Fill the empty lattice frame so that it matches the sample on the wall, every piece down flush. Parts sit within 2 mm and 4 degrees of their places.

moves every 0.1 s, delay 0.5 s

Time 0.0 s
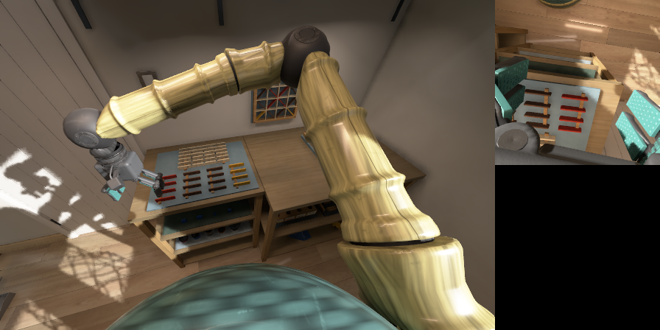C545 R418611322500600499400500490112e531527352

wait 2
R500500499e500505502
R499500498500499500500e499511505
R499501497e499517507
R499501497500499499500e499525510
R499501497e498531511
R499501498500499500500e498533511
Re499536511
R500500500e499537510
R500500501500501500500e500537509
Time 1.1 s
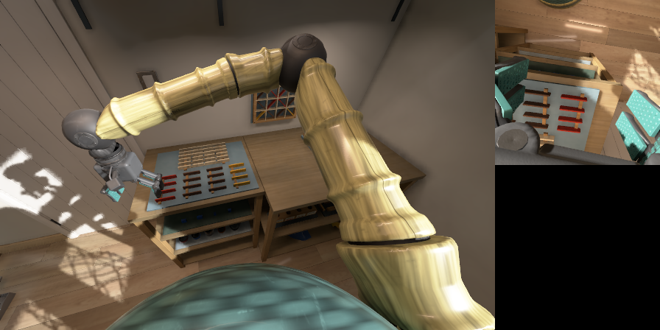C545 R418611322500600499401500489112e531532354

R500499502e499534507
R501499502501501500500e499528505
R501500502501501500500e501522504
R501500502e500514502
R500500501500501500500e500508501
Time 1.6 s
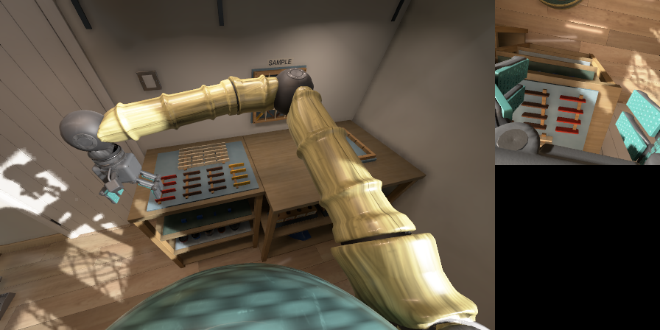C545 R417611321501600499401501488112e531550359

hold
hold
hold
B502500498
B512500491
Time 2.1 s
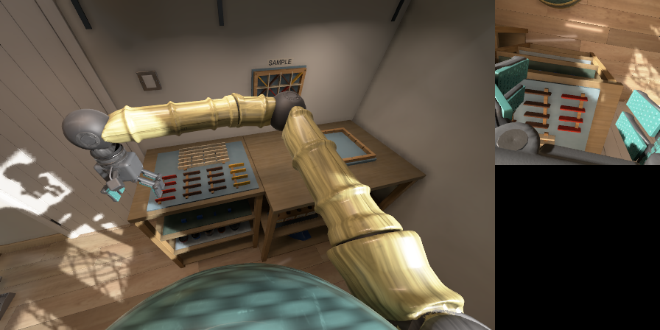C545 R418611322500600500401500490112e530564362

B527500480
R501501504 B540499470
B548498462
B551498461
R501499499 B548498465
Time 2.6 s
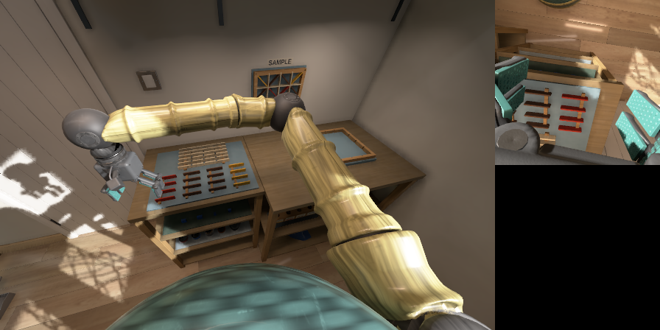C545 R418611323500600500400500490112e530565362

B540499470
B529499479
B514500490
R499498497
R498499496
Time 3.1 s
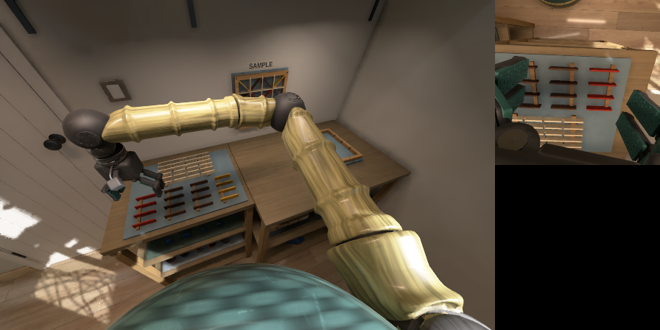C545 R418611323500600500400500491112e530565362

R499500499
hold
hold
hold
hold
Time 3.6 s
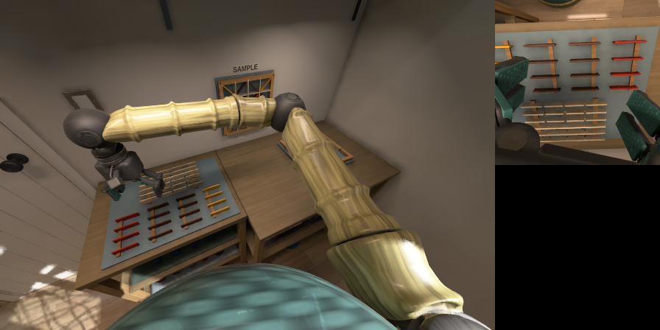C545 R418611323500600500400500490112e530565362

hold
R501502504500504500460
R501504509500508500460
R501506514500512500460
R501508518500515500460
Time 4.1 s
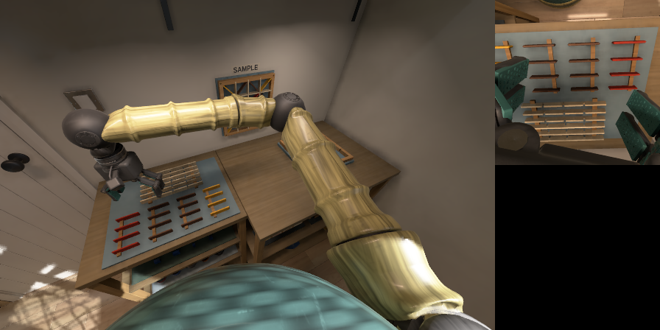C545 R418611323500600500400500490112e530565362

R502510520500517500460
R502511521500518500460
R502511522500519500500
R502512522500519501500e508508502
R502513522501519501500e507509502
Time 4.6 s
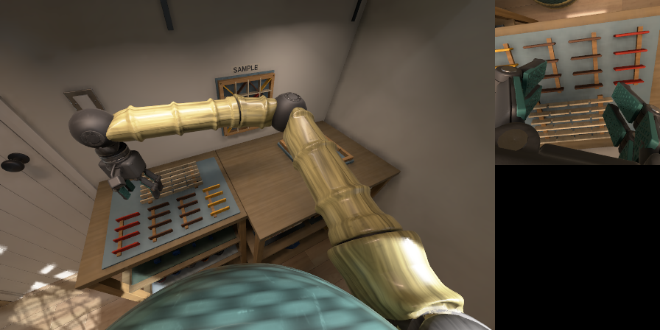C545 R418612326500600500400500501072e532565362

R502513522501519500500
R502514522500518500500
R502515522500518500500
R502516522500519500500
R502517522500519500500
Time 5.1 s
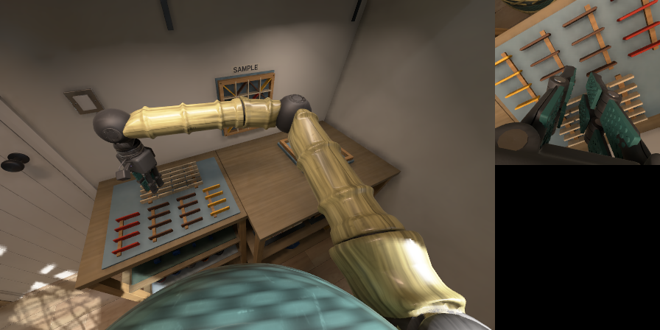C545 R419618338500600499406500535017e536567363

R502519522501519501500
R502522522501519501500e504513501
R502526522500519500500e502517501
R502530521500517500500e503518501
R501534519501513500500e502517501
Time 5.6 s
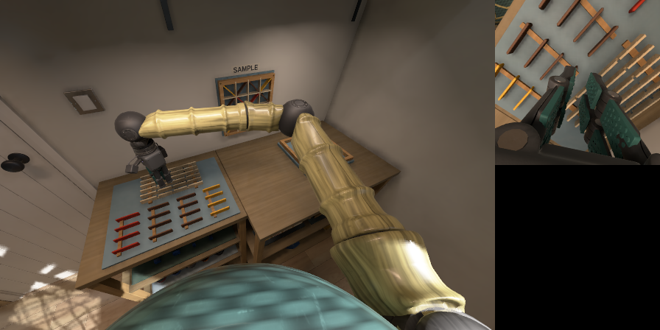C545 R421627350500600499425501566017e539571364

R502539514501508500500e501521500
R501532509
R500521503
R500510500
hold
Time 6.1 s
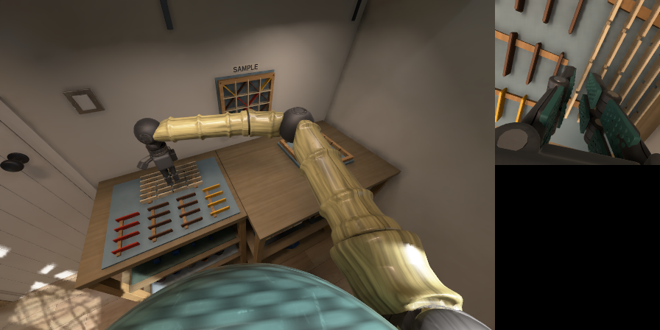C545 R422640362500600499452501588017e541578364

hold
hold
R499505499
R498511498
R498514499
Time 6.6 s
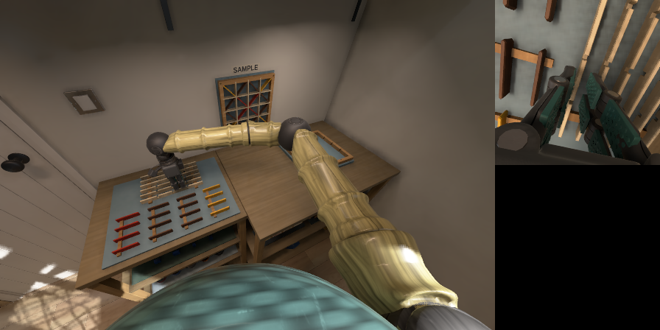C545 R422654366500600500459500591017e541586365

R499512500
R500508500
hold
hold
R500500499500500500483
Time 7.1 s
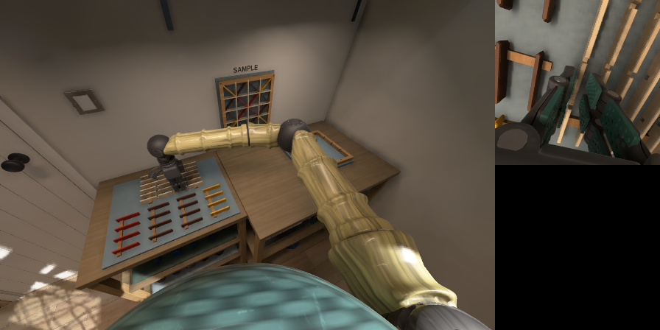C545 R422657366500600500459500591017e541587364

hold
R500500500
hold
hold
hold
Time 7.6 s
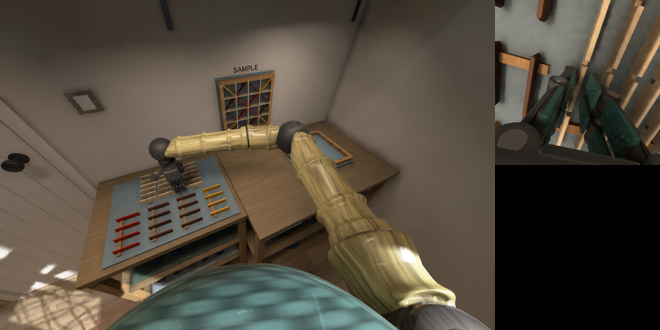C545 R422660366500600500459500591017e541589364

R500496500
R500491500
R501482500
R503474501
R514469507e516485502
R526469513e526486503
R538476519e537489503
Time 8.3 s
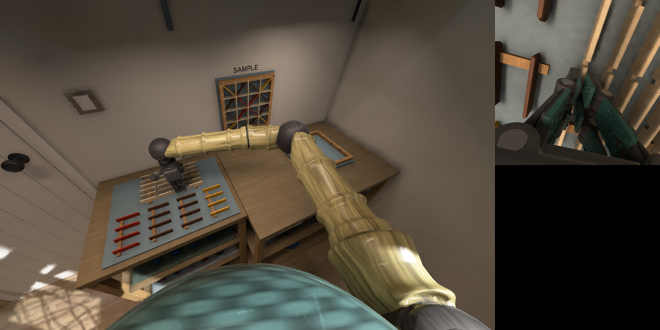C545 R422660366500600500459500591006e541588364

R544485523
R546492524
R547496524500501499500
R547498524e544498496
R547499524
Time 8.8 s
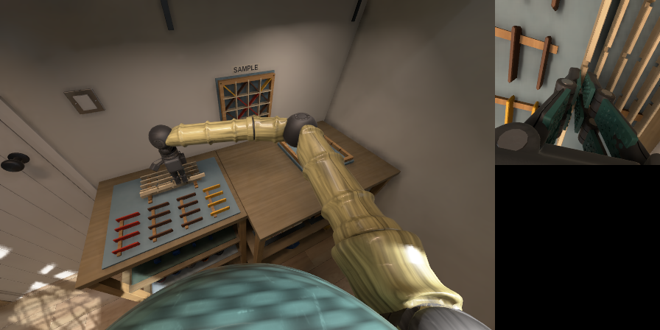C545 R428646369500600501459499591006e548581365

R547500524
R547499524e541500492
R547500523e539502491
R547500524e537500490
R547500524e536500489
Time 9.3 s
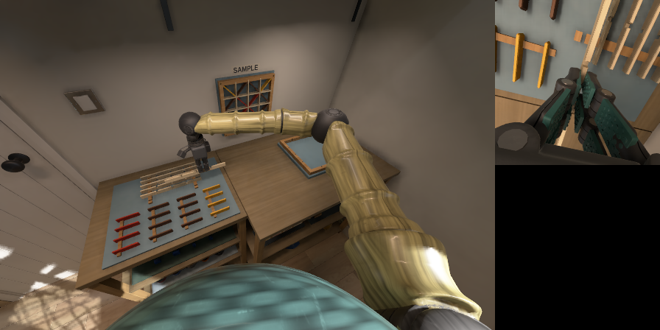C545 R453641382500600501459499591006e571578364

R547499524501501500500e535499488
R548500524e535500487
R548500524e532501487
R547500524e529499487
R547500524e527500488
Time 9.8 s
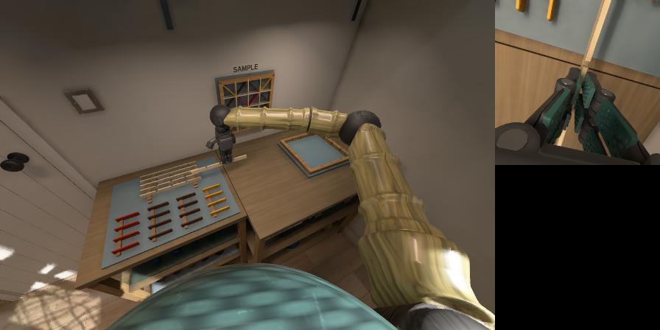C545 R479641395500600500459500591006e593577360

R547499524501500499500e526502487
R547499524
R547501523
R547499524
R547499523
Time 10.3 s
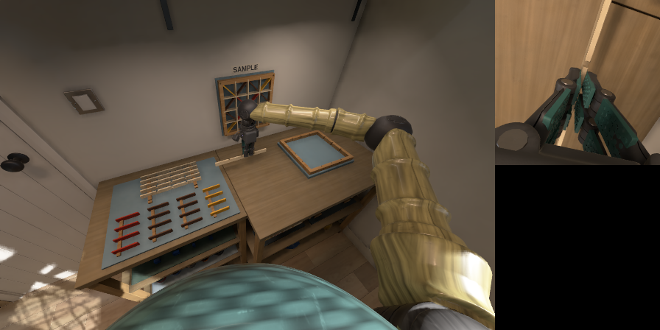C545 R505641408500600501460499592006e611578352

R547499524e518502488
R547499524e515505490
R547500524500501499500
R546499524
R546499523
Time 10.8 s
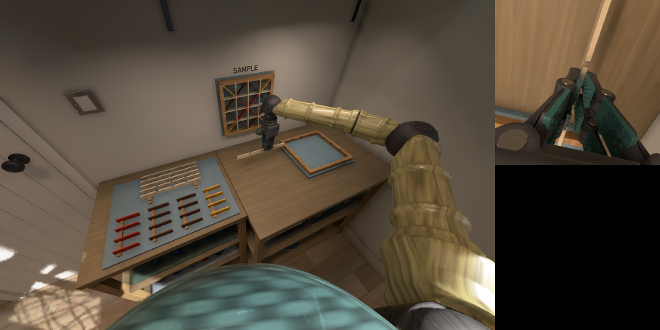C545 R531642421500600502460498592006e625579345

R546499523
R547500524
R547500524501500499500e505504496
R547500523
R547502523501501499500
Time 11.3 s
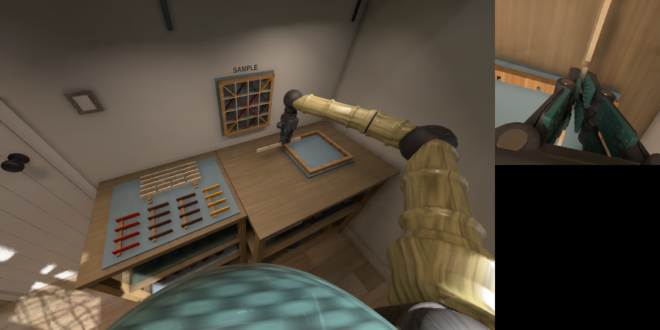C545 R557642434500600501461499592006e632579340

R546503524
R542507522
R535511518
R521514510501500499500
R507515504
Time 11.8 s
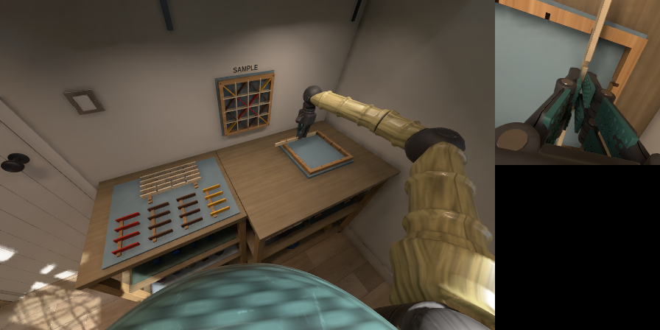C545 R583642447500600502461499592006e635580338

R500509501
hold
hold
R499499499
hold
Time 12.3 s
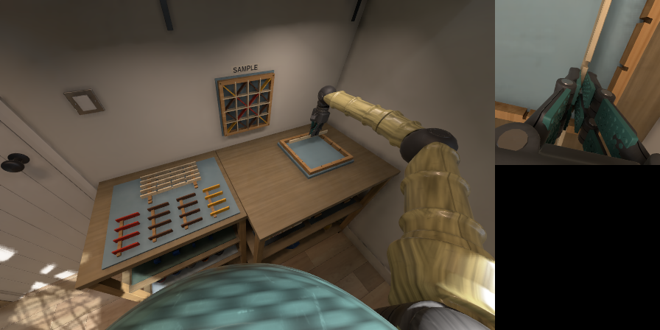C545 R604647457500600502462498592006e633581339

hold
hold
R498498499
hold
R499499500
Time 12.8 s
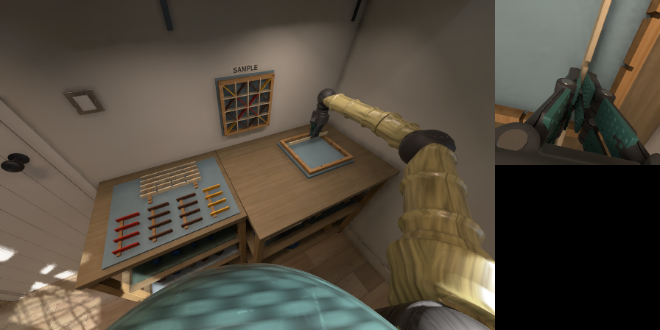C545 R604649457501600503461498592006e633582339

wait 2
R499503498
R499506497
R500506497
R500504499
R499503500
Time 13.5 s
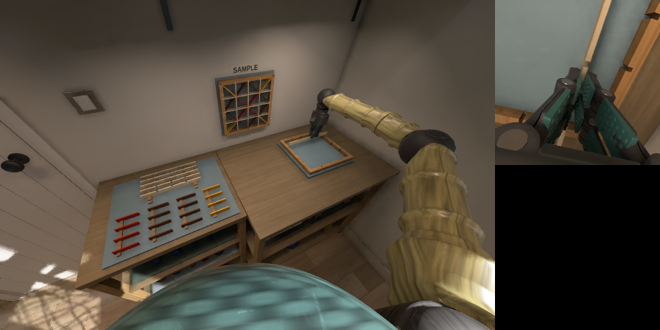C545 R604649457501600503461498592006e633582339

R498503500
R498502499
R498502499
hold
R499501499
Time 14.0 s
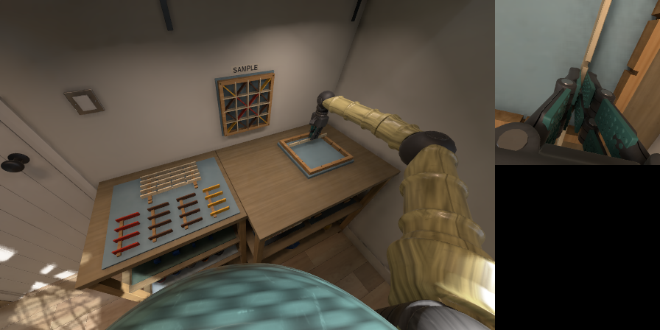C545 R604652456501600503461498592006e633583339

R499502500
R499502501
R499502500
R499502500
hold
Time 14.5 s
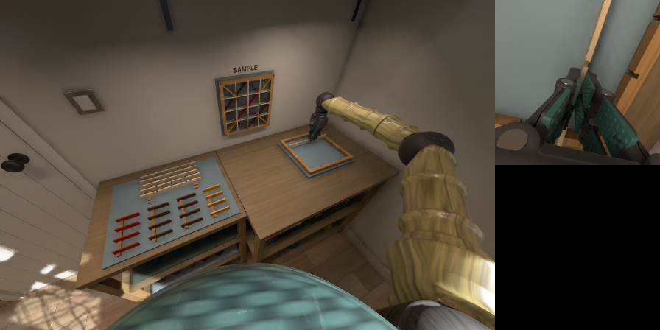C545 R604653456501600503461498592006e633584339

hold
hold
R500502500500500501500
R500504500499500501500
R500504500
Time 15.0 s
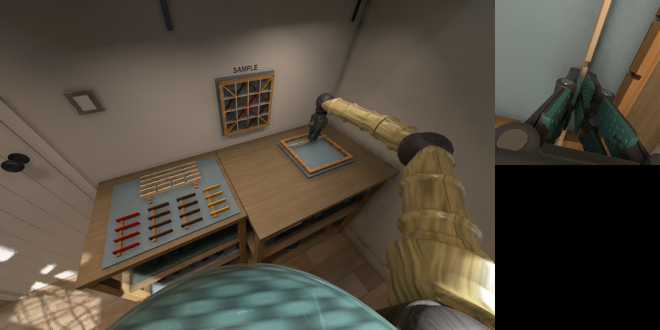C545 R604655456501600503461498592006e633584339

R499503500
R499503500
R499504500
R500504500
R500504500
hold
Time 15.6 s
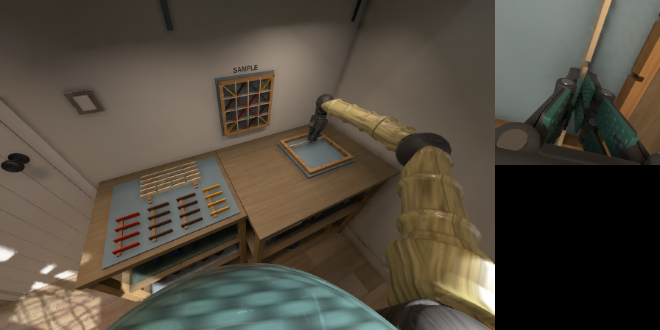C545 R604656456500600501461499592006e632585340

hold
R499501500500500500510
R499501499500500500507
hold
R500499500
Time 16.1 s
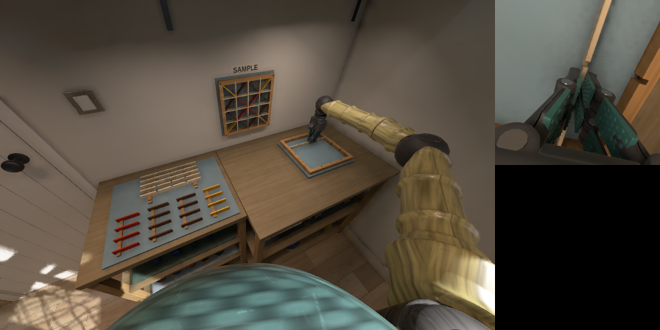C545 R604658456500600501461499592006e632586340

R500494500
R499486500e501499500
R495479498
R489476494
R477478489
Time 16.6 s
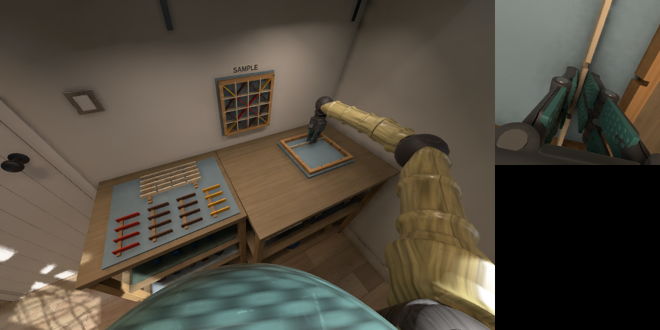C545 R604659456500600501461499592013e632586340

R462485483
R453491479500500500504
R450495477
R451497477
R450498478
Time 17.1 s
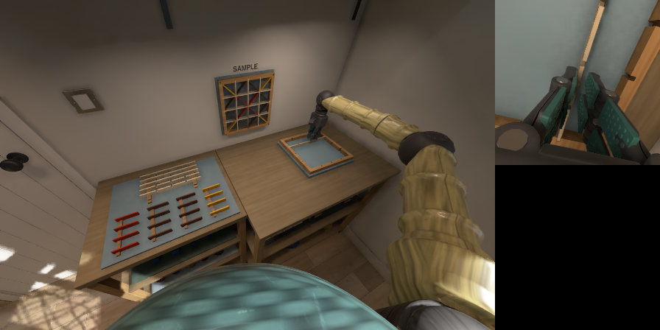C545 R602650455500600502461498592013e633583339

R449499478499499501500e493503506
R449500477e491504506
R450500477e489502508
R450500477499500500500e487501509
R450500477
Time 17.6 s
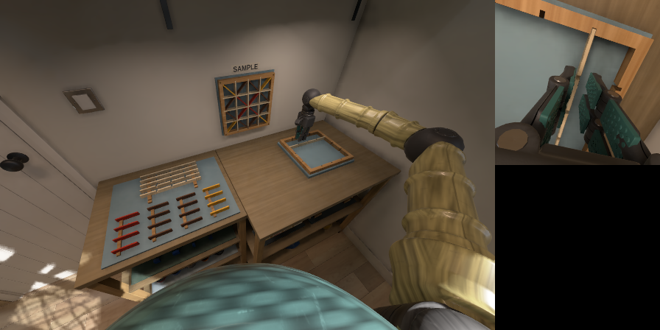C545 R578645445500600502461498592017e634579338

R450500477
R451500477
R450500477e480501513
R450499478e479502513
R450500478e477502513
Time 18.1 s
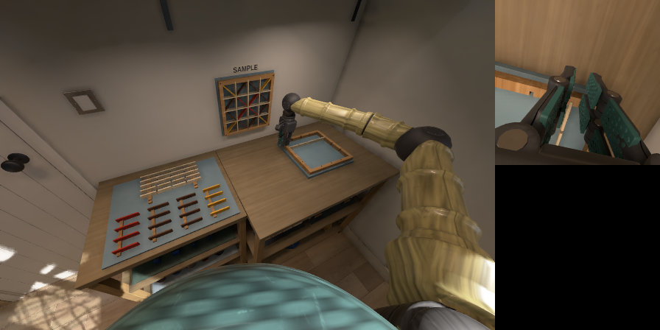C545 R551646433500600501461499592017e629581342

R451500477e476500513
R451500477e473500514
R450499478e471500514
R450500477499499501500e470501513
R450500477e467501513
